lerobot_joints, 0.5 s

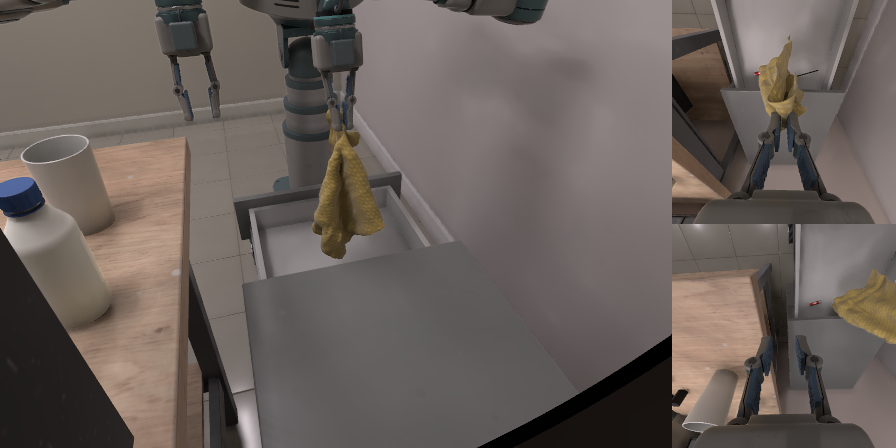R joints 100 69 -77 137 90 -96 71, 388 -264 873, 15 -1 -99, 5 100 0, 30. L joints 95 12 -82 112 75 -100 94, 426 -44 834, 20 -1 -98, 5 100 0, 7. Torso joints 211. Camera 1078 -239 1139, -76 21 -61, 29 96 -3
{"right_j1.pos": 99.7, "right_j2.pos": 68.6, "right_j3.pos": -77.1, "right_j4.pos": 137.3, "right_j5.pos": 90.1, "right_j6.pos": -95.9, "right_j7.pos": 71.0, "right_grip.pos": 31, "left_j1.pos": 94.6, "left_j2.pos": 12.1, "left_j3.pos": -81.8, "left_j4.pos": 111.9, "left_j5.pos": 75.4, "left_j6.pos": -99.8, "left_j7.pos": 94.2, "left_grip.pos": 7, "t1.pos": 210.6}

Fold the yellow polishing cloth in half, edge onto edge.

{"right_j1.pos": 99.7, "right_j2.pos": 68.6, "right_j3.pos": -77.1, "right_j4.pos": 137.3, "right_j5.pos": 90.1, "right_j6.pos": -95.9, "right_j7.pos": 71.0, "right_grip.pos": 31, "left_j1.pos": 94.5, "left_j2.pos": 12.2, "left_j3.pos": -81.7, "left_j4.pos": 112.0, "left_j5.pos": 75.4, "left_j6.pos": -99.7, "left_j7.pos": 94.2, "left_grip.pos": 5, "t1.pos": 210.7}
